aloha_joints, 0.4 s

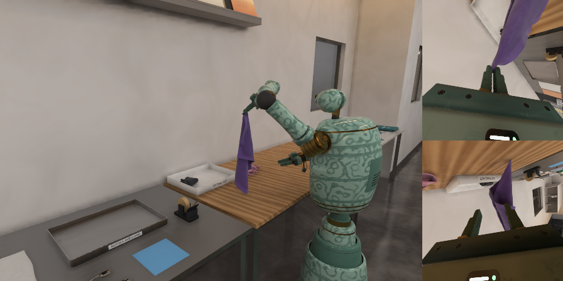R joints -7 -2 -12 136 60 -72 -19, 407 -37 170, 64 72 -26, -75 66 0, 50. L joints -30 146 74 103 121 -109 143, 529 191 524, 70 24 -67, -57 75 -33, 5. Torso joints 323. Base. Camera -494 1449 706, 71 -67 -22, -69 -73 -1
[-0.531, 2.556, 1.292, 1.792, 2.120, -1.896, 2.502, 0.05, -0.120, -0.032, -0.203, 2.382, 1.052, -1.259, -0.325, 0.46, 0.323, 0.000, 0.000, 0.000]

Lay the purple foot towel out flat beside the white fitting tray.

[-0.528, 2.560, 1.287, 1.790, 2.125, -1.896, 2.505, 0.00, -0.120, -0.032, -0.203, 2.381, 1.054, -1.258, -0.326, 0.46, 0.323, 0.000, 0.000, 0.001]
